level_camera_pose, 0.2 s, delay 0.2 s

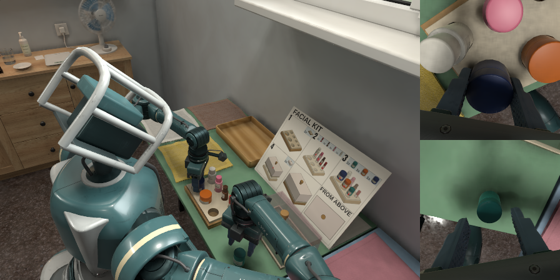R 94 742 509, 0 100 0, 82 0 -58, 51. L -36 774 792, -1 100 0, -27 0 -96, 47. Base. Camera 823, 0 59 81, 100 -1 0
R523686377500600500582500442051 L491693448499600500473500404047 B500500500

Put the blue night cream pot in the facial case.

L491694448499600500473500404041
